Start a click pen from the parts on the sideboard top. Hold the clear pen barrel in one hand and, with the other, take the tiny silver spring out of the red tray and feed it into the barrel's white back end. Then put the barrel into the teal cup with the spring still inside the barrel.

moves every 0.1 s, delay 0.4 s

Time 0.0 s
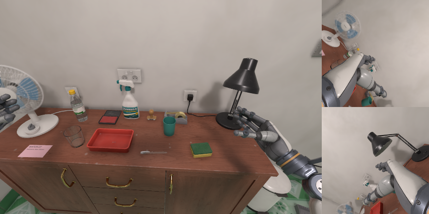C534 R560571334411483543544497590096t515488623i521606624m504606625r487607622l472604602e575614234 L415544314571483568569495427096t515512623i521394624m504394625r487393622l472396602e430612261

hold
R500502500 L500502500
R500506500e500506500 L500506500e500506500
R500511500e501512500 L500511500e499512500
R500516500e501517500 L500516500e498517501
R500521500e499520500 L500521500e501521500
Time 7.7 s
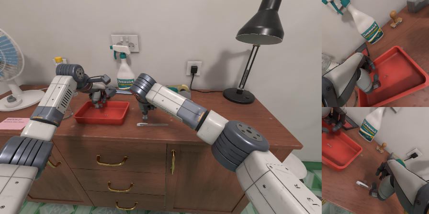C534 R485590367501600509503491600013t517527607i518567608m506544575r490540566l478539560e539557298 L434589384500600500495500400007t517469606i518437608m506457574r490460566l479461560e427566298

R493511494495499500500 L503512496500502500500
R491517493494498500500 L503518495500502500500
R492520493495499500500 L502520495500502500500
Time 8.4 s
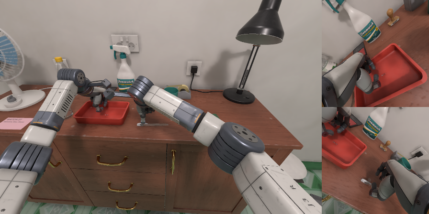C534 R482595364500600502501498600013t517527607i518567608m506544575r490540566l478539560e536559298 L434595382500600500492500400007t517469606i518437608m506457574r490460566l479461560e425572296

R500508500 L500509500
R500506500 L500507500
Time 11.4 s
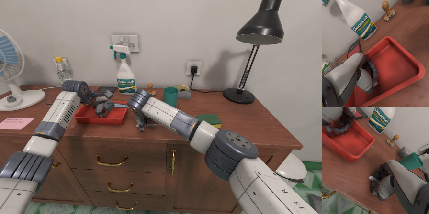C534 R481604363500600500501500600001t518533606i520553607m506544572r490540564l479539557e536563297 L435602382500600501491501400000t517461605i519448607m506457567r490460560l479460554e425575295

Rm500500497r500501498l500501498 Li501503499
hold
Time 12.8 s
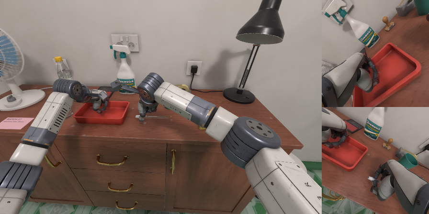C534 R481588363470595495503506600000t518535606i519552607m506545565r490542557l478541552e549555299 L435590381496597526476524406000t517460606i520449608m507456564r490458558l478459552e416580287

R499478500495503527500 L519473489523514505500
R499481500495502524500 L519473490523514506500
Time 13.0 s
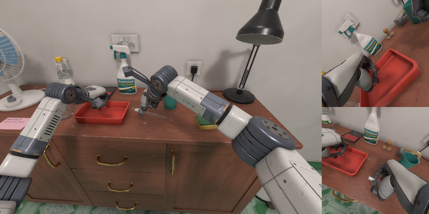C534 R480581363451587492504511599000t518535606i519552608m506545565r490542557l478541552e554557298 L438584380496590544465540415000t517460606i519449608m507456564r490458558l478459552e413583282

R499485501496502520500 L519473491523513506500
R499489501497502515500 L520474490524514505500
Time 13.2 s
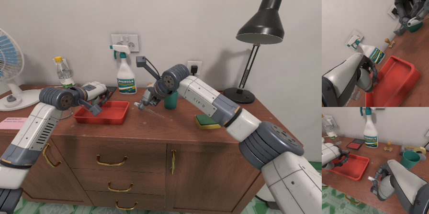C534 R479577363437578491503514599000t518535606i519552608m506545565r490542557l478541552e556559298 L441579379497583555458549424000t517460606i519449608m507456564r490458558l478459552e412584280

R499493500498501510500 L520476490523514505500
R499496500499500505500 L518481492520512505500
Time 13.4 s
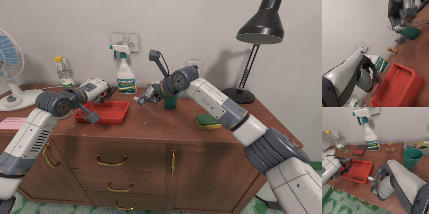C534 R478570363420559490502519598000t518535606i519552608m506545565r490542557l478541552e560564296 L446571376501569572447562442000t517460606i519449608m507456564r490458558l478459552e408586275

R500499500500500502500 L516487494517510504500e493492497
L515490495515508503500e503504501
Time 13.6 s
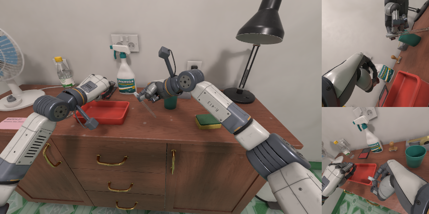C534 R478567363412547489500522598000t518535606i519552608m506545565r490542557l478541552e561567296 L451564374506555583439568459000t517460606i519449608m507456564r490458558l478459552e406586273

L518492495515508503500e521525506
L522494493517510504500e539540509
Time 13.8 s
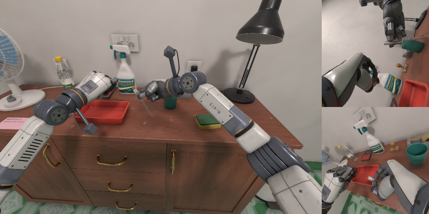C534 R478565363410542489499523597000t518535606i519552608m506545565r490542557l478541552e561567295 L454560373512544589434571474000t517460606i519449608m507456564r490458558l478459552e405585272

L522496493518510505500e543536510
L520496494517509504500
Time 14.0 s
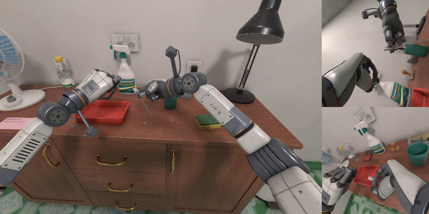C534 R477565363409540489499523597000t518535606i519552608m506545565r490542557l478541552e561568295 L458556372517533593430571488000t517460606i519449608m507456564r490458558l478459552e403583271

L518496495514508504500
L513498496510506503500
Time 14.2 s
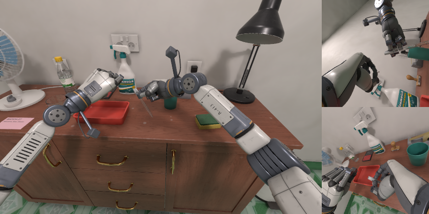C534 R478565363409540489499523597000t518535606i519552608m506545565r490542557l478541552e561568295 L464553370524520595428570504000t517460606i519449608m507456564r490458558l478459552e412593273

L507498498507504502500
L503499499
